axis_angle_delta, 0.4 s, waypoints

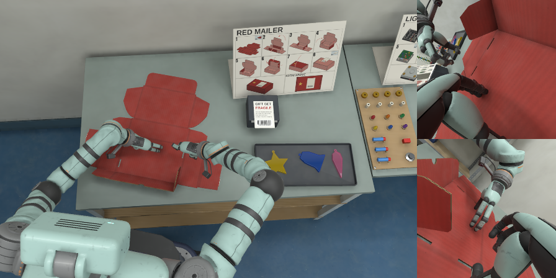R 501 -74 55, 8 25 -97, 22 94 26, 30, tips 13 10 91, 13 69 92, 5 37 62. L 506 74 14, 21 -1 -98, -3 100 -2, 81, tips 14 7 103, 18 -83 106, 3 -90 105. Base. Camera 66 -250 1395, 35 7 -93, 20 -98 1

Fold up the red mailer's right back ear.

right position: 7.3 -4.9 -3.4; rotation: -0.56 -0.65 -0.51 13.2; gripper: 3.0; thumb: 0.0 0.0 0.0; index: 0.0 0.0 0.0; middle: 0.0 0.0 0.0
left position: -0.1 0.2 -1.0; rotation: 0.97 0.18 -0.14 1.1; gripper: 6.6; thumb: 0.3 -0.1 0.0; index: 0.2 1.0 0.2; middle: 0.0 0.1 0.0
base: 0.0 0.0 0.0
